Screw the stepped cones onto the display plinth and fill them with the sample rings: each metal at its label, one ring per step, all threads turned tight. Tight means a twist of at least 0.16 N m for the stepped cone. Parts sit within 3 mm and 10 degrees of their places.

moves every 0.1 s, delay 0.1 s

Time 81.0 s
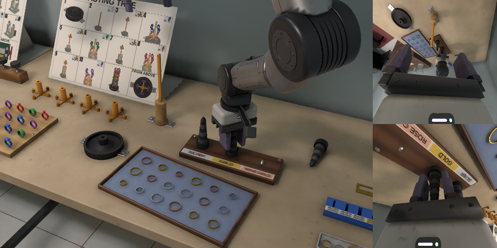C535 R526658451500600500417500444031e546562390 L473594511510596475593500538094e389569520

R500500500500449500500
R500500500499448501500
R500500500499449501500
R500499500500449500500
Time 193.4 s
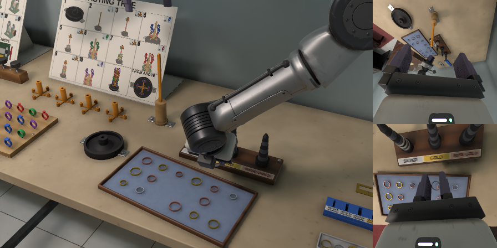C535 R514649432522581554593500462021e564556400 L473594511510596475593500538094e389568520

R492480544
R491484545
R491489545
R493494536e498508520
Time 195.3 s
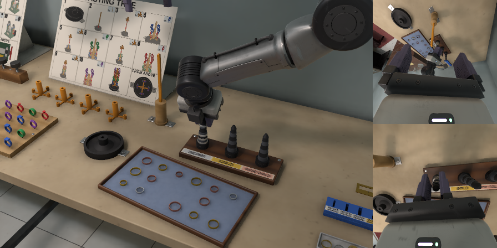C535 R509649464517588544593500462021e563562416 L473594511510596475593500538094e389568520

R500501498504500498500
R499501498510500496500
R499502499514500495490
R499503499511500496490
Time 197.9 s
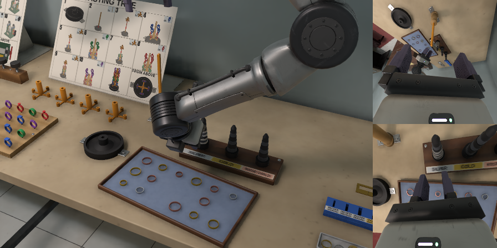C535 R497652444523578558593500462028e552566405 L473594511510596475593500538094e389568520

R459513469498500501500
R460513469498500501500
R462512470498500501500
R469509477
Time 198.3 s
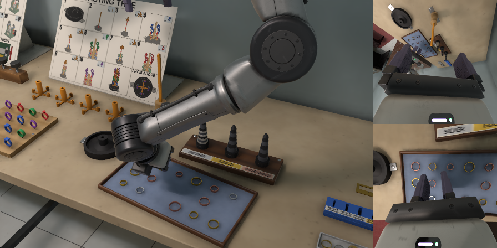C535 R479658431522580556593500463027e536571401 L473594511510596475593500538094e389568520

R478507484498500500500
R490504492
R497501497
hold
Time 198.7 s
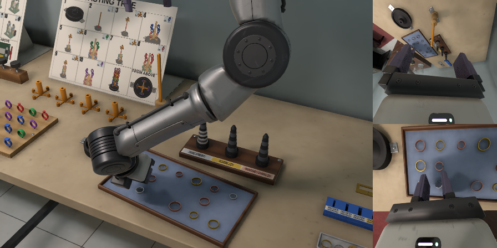C535 R471660425522581554593500463027e525572399 L473594511510596475593500538094e389568520

hold
hold
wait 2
R501506500
R501512499
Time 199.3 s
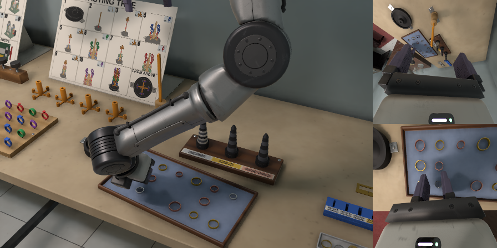C535 R471660425522581554593500463027e525572399 L473594511510596475593500538094e389568520

R501515498
R501513498
R500508499
hold
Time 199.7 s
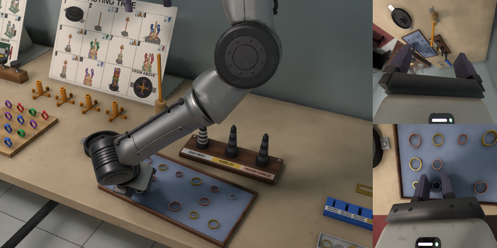C535 R472666425522581554593500462027e521574401 L473594511510596475593500538094e389568520

hold
R500500500500500500489
hold
hold
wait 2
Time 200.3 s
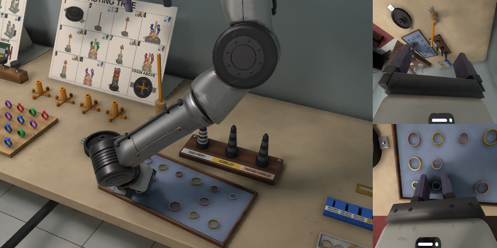C535 R472667425522581554593500462025e521574401 L473594511510596475593500538094e389568520

hold
hold
hold
R503491502
R507482507
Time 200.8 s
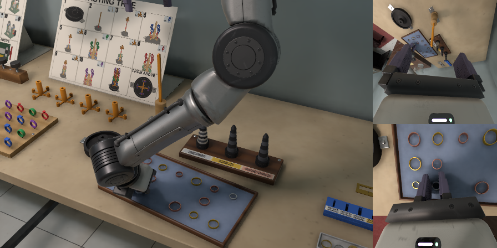C535 R472666425522581554593500463019e523573400 L473594511510596475593500538094e389568520

R517477515e531495502
R524475525
R528475531
R529476531
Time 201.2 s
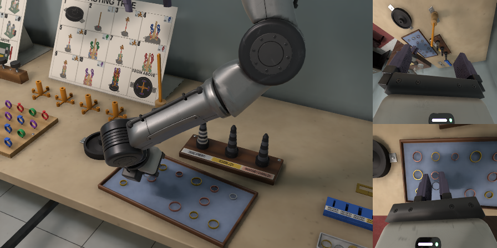C535 R479656433522581554593500462019e537570401 L473594511510596475593500538094e389568520

R530477532
R530477532
R530478532
R530479532
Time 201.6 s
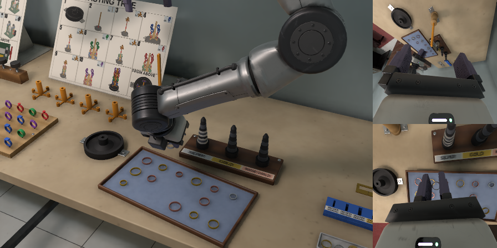C535 R492645446522581554593500463019e552565404 L473594511510596475593500538094e389568520

R532484534
R531490533e526489517
R525495527
R517498519
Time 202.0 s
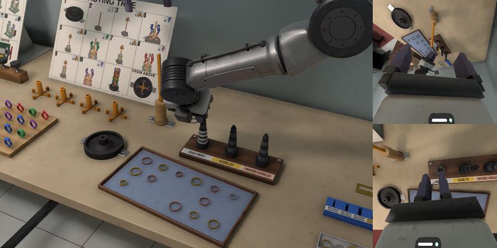C535 R505640459522581554593500463019e561562409 L473594511510596475593500538094e389568520

R508500509
hold
hold
hold
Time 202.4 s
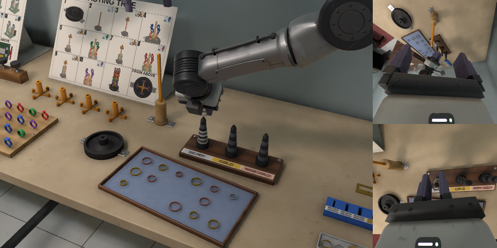C535 R509639464522581555593500463019e564560411 L473594511510596475593500538094e389568520

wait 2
R500502500498500501500
R500506500496500502500
R501511501494500503500
R500514501492500503500
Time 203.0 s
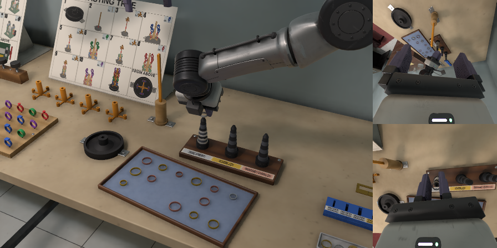C535 R509640463521583552593500463019e564560412 L473594511510596475593500538094e389568520

R500511501492500503500
R500508501495500502500
R501506501498500501500
R501506501
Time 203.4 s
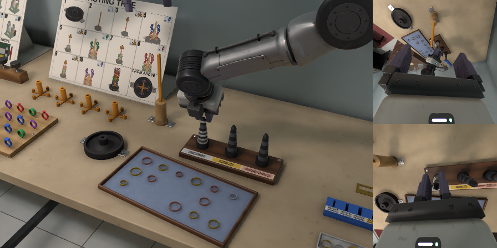C535 R509646464517588543593500462019e564561415 L473594511510596475593500538094e389568520

R500503499502500499500
R499501498505500498500
R499501498510500496500
R500502499514500494490
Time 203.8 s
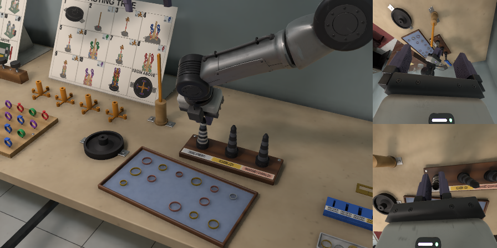C535 R509647464519586548593500463019e562562413 L473594511510596475593500538094e389568520

R499503499511500496490
R500504500505500498490
hold
R500501500
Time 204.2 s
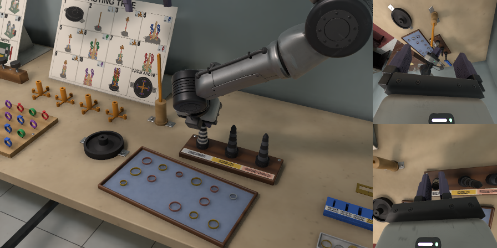C535 R509648463523578558593500463018e559564411 L473594511510596475593500538094e389568520

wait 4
R500500500500500500510
hold
hold
hold
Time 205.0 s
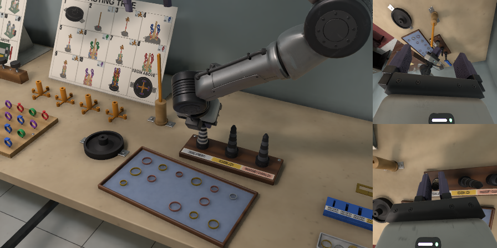C535 R509648463524578558593500463025e559564411 L473594511510596475593500538094e389568520

hold
hold
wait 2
R497499492
R493498481
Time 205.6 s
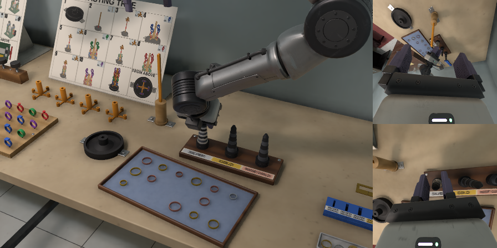C535 R509648462524578558593500463028e559564411 L473594511510596475593500538094e389568520

R490499467
R492500458500500500497
R505506456
R520513459499500501500
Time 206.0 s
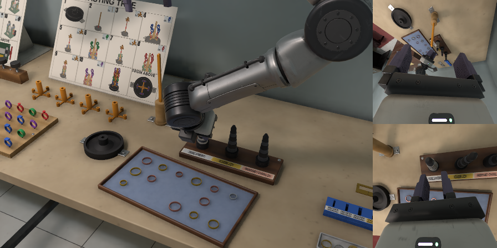C535 R507649446524578558593500463028e558562403 L473594511510596475593500538094e389568520

R528516462498500501500
R527517462498500501500e509491493
R526517462498500501500
R526516464498500501500
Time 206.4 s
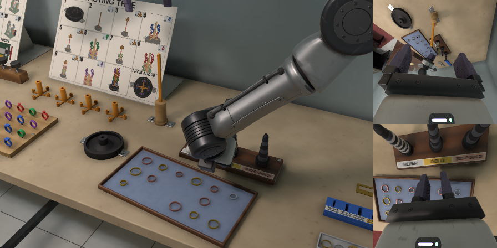C535 R517655431522579557593501463025e561558400 L473594511510596475593500538094e389568520

R521512470498500500500
R514508480
R506505491499500500500
R502502497
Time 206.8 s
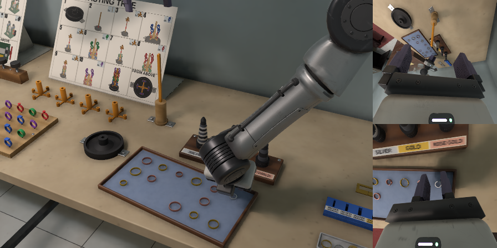C535 R525660419522580555593500463025e562556397 L473594511510596475593500538094e389568520

hold
hold
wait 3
R500506500
R500512500
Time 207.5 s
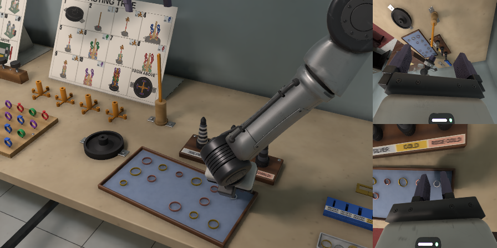C535 R525661419522581555593500463025e561556397 L473594511510596475593500538094e389568520

R499514501
R500513500
R500508500
hold
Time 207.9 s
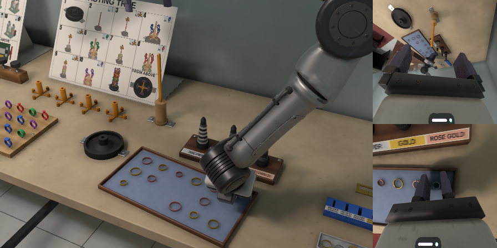C535 R525666419522581555593500463025e557560398 L473594511510596475593500538094e389568520

hold
R500500500500500500489
hold
hold
hold
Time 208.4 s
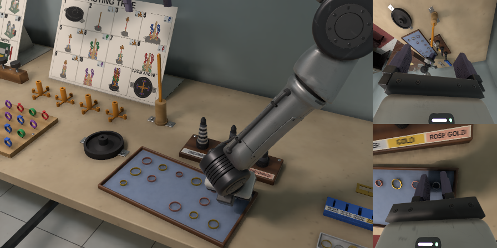C535 R525667419522581555593500463021e557560398 L473594511510596475593500538094e389568520

hold
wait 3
R499490504
R497480510
R493474521
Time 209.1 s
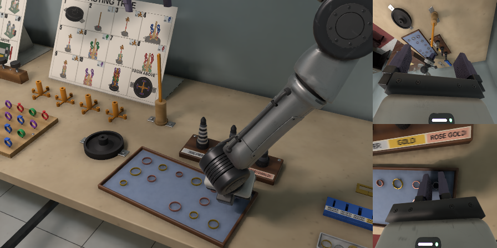C535 R524665420522581555593500463017e558559398 L473594511510596475593500538094e389568520

R488471533
R485470540e513495511
R485470541
R485472541
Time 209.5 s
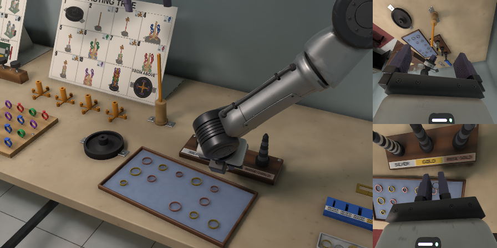C535 R519651435522581554593500463017e566555401 L473594511510596475593500538094e389568520

R485474542
R484479545
R483485545
R486492537
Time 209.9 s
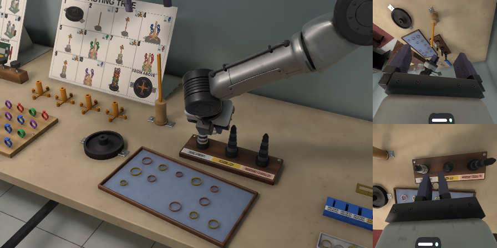C535 R513641454522581554593500463017e566558407 L473594511510596475593500538094e389568520

R490497526
R495499513
hold
R500500500
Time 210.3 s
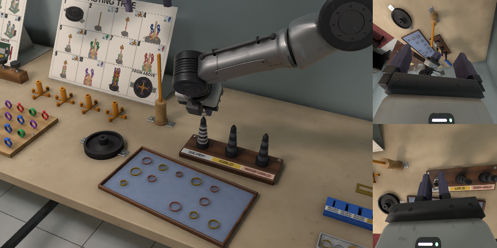C535 R509639463522581555593500463017e564560411 L473594511510596475593500538094e389568520

hold
hold
hold
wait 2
R500502500498500501500
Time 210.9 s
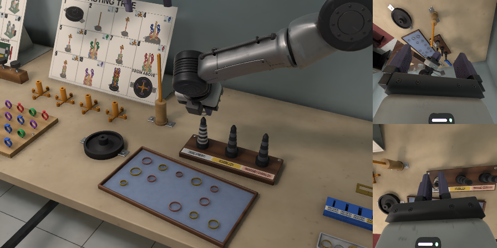C535 R509639463522581555593500463017e564560411 L473594511510596475593500538094e389568520

R500504500496500502500
R501506502493500503500
R501507501491500503500
R501506501492500503500
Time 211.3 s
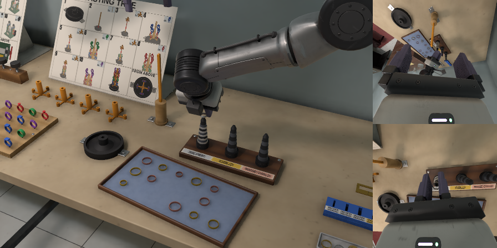C535 R509641464519586548593500463017e565560413 L473594511510596475593500538094e389568520

R500505500495500502500
R500505501497500501500
R500505501499500500500
R499503499502500499500
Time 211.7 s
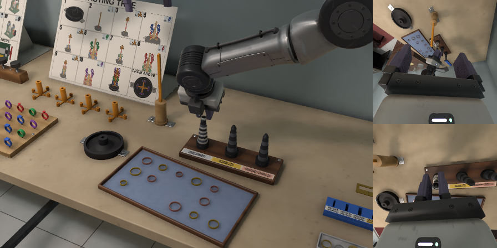C535 R509643464517589542593500463017e565560414 L473594511510596475593500538094e389568520

R499502497506500498500
R499502498511500496500
R499501499514500495491
R500503499511500496491
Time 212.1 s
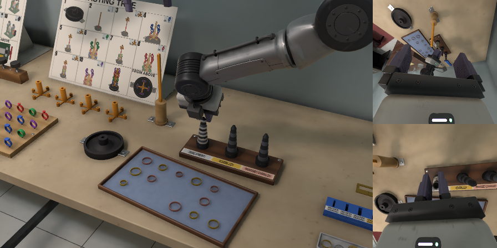C535 R509645463521583552593500463017e562562411 L473594511510596475593500538094e389568520

R500505500506500498491
Re498502503
hold
hold
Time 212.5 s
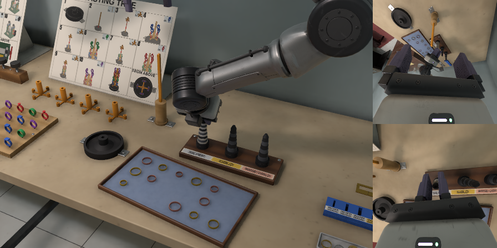C535 R509646463523578559593500463016e560563411 L473594511510596475593500538094e389568520

hold
hold
hold
R500500500500500500510
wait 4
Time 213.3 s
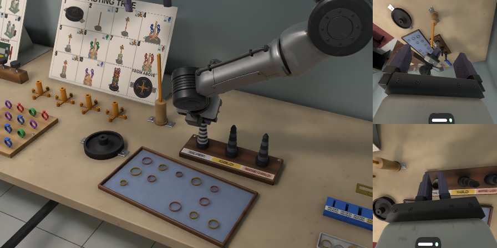C535 R509646463523578558593500463019e560563411 L473594511510596475593500538094e389568520

hold
hold
hold
R497499491
R492498481
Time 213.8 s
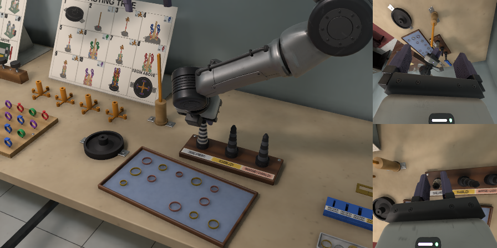C535 R509646462523578559593501463026e560563410 L473594511510596475593500538094e389568520

R484499469
R477501464500500500510
R467508470499500500500
R459516482498500500500
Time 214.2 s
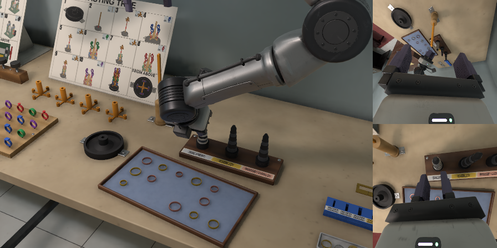C535 R501646450523578558593500463026e556563405 L473594511510596475593500538094e389568520

R454519489498500501500
R455520488498500501500e459518503
R456520488e458516504
R457519490498500501500
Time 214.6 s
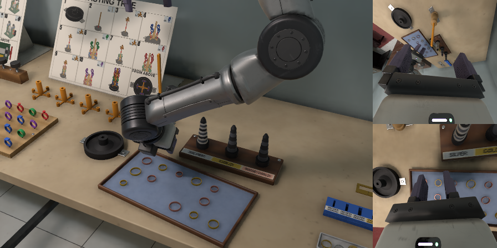C535 R479656444523579556593500463036e535572405 L473594511510596475593500538094e389568520

R464514490
R476510493
R489505497499500500500
hold
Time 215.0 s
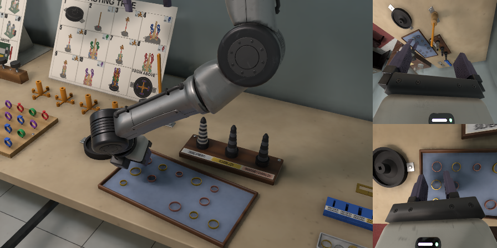C535 R468660441522581555593500463036e524575406 L473594511510596475593500538094e389568520

hold
hold
hold
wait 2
R500507500
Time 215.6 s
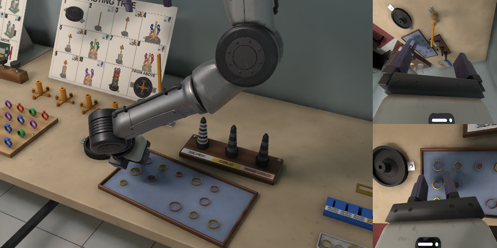C535 R468660441522581555593500463036e523575406 L473594511510596475593500538094e389568520

R500513499
R500514500
R500513500
R501508500
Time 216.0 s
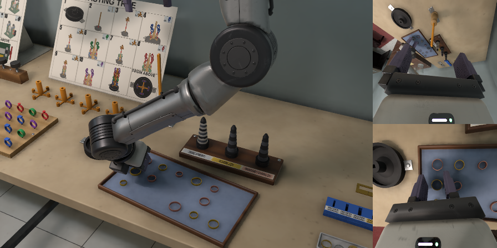C535 R468665441522581555593500463036e520576407 L473594511510596475593500538094e389568520

hold
hold
R500500500500500500488
hold
